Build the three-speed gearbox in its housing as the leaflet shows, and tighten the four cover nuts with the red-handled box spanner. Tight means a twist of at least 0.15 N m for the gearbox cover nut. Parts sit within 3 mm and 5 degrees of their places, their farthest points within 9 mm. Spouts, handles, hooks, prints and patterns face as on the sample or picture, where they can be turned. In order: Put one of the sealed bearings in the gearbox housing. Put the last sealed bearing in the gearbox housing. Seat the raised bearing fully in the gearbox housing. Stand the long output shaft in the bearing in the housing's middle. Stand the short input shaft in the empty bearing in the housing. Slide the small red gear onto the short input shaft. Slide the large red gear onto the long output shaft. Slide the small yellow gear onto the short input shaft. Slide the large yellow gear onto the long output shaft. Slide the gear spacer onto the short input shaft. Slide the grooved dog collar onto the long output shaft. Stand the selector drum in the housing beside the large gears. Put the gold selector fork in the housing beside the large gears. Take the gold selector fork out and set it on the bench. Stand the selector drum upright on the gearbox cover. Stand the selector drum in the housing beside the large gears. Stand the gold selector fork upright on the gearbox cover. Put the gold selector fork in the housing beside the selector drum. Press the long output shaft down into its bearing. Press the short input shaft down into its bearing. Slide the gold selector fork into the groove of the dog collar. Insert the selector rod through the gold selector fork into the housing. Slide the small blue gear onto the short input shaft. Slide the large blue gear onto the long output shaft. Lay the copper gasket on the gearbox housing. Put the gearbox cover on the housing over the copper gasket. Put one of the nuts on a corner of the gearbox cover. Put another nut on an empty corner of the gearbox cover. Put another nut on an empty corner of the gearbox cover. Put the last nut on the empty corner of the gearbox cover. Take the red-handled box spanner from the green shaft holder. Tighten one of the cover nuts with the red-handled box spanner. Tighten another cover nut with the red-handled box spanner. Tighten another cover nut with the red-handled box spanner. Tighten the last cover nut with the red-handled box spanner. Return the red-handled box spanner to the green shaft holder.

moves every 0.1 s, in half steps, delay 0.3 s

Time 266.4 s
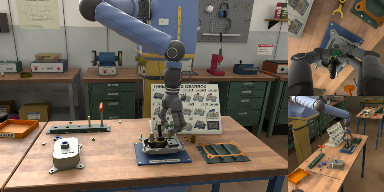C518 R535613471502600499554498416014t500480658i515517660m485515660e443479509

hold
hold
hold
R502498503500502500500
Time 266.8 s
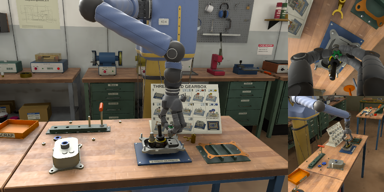C518 R535613471502600499554498416014t500480658i515517660m485515660e443480509

R502502503498506501500
R502506503498508501500
R502508503
R502508503500502500500
R502508503
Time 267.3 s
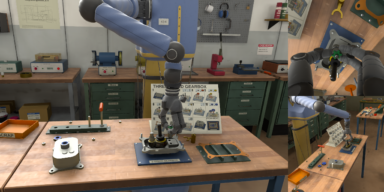C518 R535614472501600498552498414014t500480658i515517660m485515660e443480509

R501508502
R501508502
R502508503
R502506503
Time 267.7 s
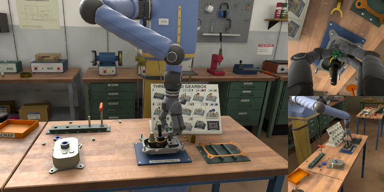C518 R535617472501600498550498414014t500480658i515517660m485515660e443482509

R502502503
hold
hold
R501498502t500507497i500492496m500494497
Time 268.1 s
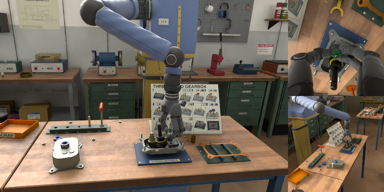C518 R535619472501600498550498414014t500480658i515517660m485515660e444484509

Rt500502499i500497499m500498499
Rt500499500i500501500m500501500
Rt500498500i500502500m500502500
Rt500497500i500503500m500503500
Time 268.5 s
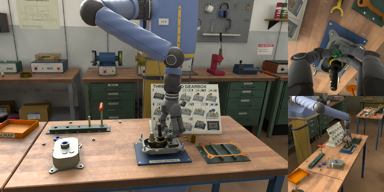C518 R535619472501600498550498414014t500479658i515517660m485515660e443484509

R504498502t500496500i500504500m500504500
Rm500504500
Rt500499500i500503500m500504500
Rt500501500m500503500
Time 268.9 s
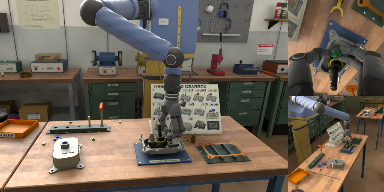C518 R535619472502600498550498414020t500476658i515519660m485518660e443484510

hold
hold
hold
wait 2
R501494502
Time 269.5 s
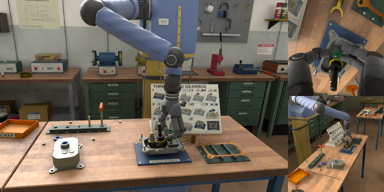C518 R535619472501600498550498414025t500475658i515523660m485523660e444484509

R501482502
R502468503
R503444505e494466499
R509430506501494502500
R542454513500474500500
R580494524500454500500
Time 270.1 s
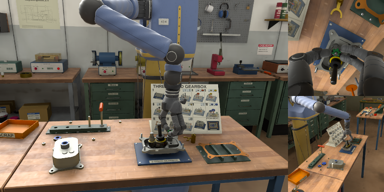C518 R535615472502600498550498414025t500475658i515523660m485523660e443482510

R604524533498436501500e594506475
R609536532497428499500e596508479
R589544528499442498500e583520485
R566548524499460498500
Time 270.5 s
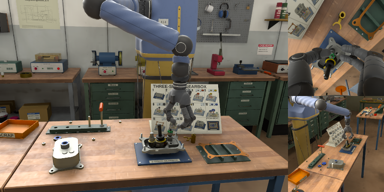C518 R546609475502600498570497429025t500475658i515523660m485523660e448477507

R532536513499480498500
R509520506
R501508502
hold
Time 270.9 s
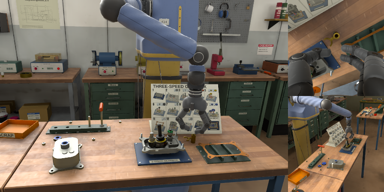C518 R564618480503600499592497460025t500475658i515523660m485523660e467480504

R504498502
hold
hold
hold
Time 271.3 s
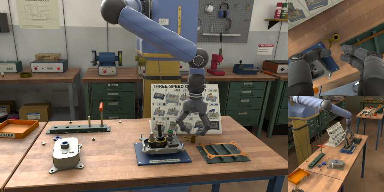C518 R564621480504600499592496461025t500475658i515523660m485523660e468482504

hold
hold
hold
R501498502
hold
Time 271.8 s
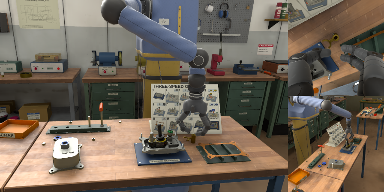C518 R564621481504600499592496461025t500475658i515523660m485523660e468482504

hold
R506504513500498500500t500502500i500499500m500499500
R512510526t500505499i500497499m500497499
R513512532498498501500t500502499i500499499m500499499
R512510530498498501500t500504498i500496498m500496498
R509512521t500499500i500499500m500499500
R503514508t500502499i500497499m500497499
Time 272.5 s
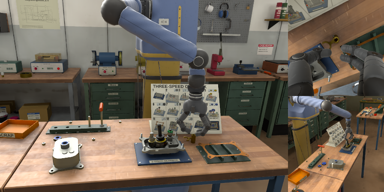C518 R565622483504600499592496462022t500477658i515522660m485522660e468483504

R501514502t500504499i500496499m500496499
R501512502t500499501i500501501m500501501
R501508502
R501504502e504500500
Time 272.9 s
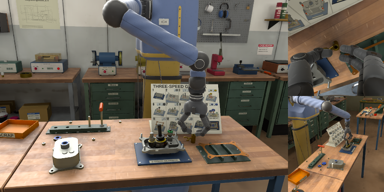C518 R566625487503600498593496462018t500479657i515520659m485520659e470486504

hold
R502498503t500499501
hold
R501498502
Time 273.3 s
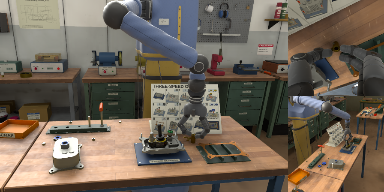C518 R566628487504600498593496462019t500479658i515520660m485520660e470487504

Rt500504500i500496500m500496500
Rt500505500i500495500m500495500
Rt500505500
Rt500504500i500495500m500495500
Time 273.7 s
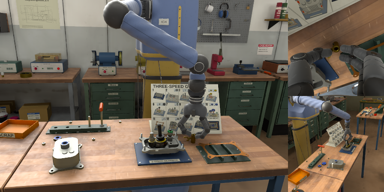C518 R566628487504600498593496462020t500478659i515520660m485520660e470487504

Rt500499500i500500499m500495501
Ri500500499m500495500
Rt500498499m500495500
R504498502m500495499
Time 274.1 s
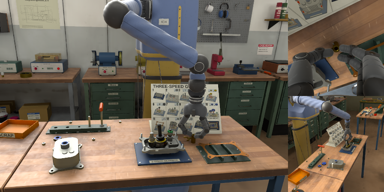C518 R566628487504600498593496462012t500482659i515518661m485514660e470486504

Rt500504498i500498499m500499499
Rt500506498i500497499m500499499
Ri500496499m500499499
Rt500505498
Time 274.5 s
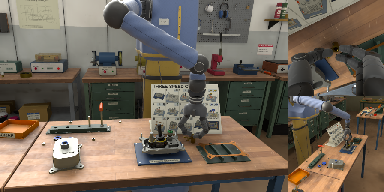C518 R567628487504600498593496462011t500480659i515518660m485509660e471487504

R501498502t500506498i500494498m500498499
Rt500506497i500493497m500498499
Rt500507497i500492497m500498499
Rm500498499
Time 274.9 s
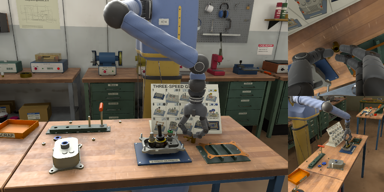C518 R567628487504600498593496462008t500482658i515518660m485508659e471486504

hold
Rt500508496i500490496m500498499
hold
hold
R502488503t500509495i500489495m500498499
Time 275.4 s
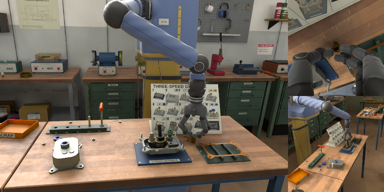C518 R566627487504600498593496462006t500483659i515519661m485505658e471486504

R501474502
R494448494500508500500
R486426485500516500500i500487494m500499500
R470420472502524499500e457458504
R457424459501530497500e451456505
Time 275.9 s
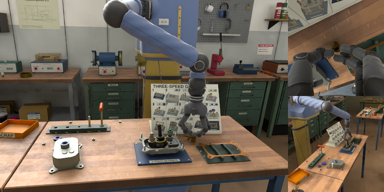C518 R566625487503600498593496462005t500484659i515519661m485503657e470485504

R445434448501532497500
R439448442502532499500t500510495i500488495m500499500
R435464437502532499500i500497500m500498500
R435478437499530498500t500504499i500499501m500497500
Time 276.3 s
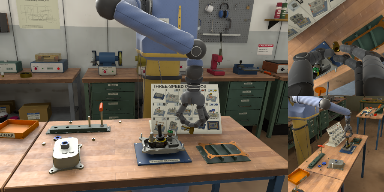C518 R560610480504600498585495447004t500484659i515519662m485503657e461476505

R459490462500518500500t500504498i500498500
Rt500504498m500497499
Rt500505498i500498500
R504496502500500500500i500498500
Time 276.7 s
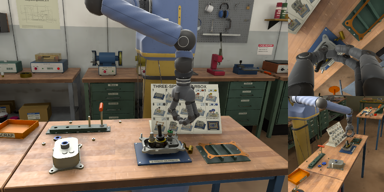C518 R546602467505600497570494429000t500491656i515507657m485503657e449473507

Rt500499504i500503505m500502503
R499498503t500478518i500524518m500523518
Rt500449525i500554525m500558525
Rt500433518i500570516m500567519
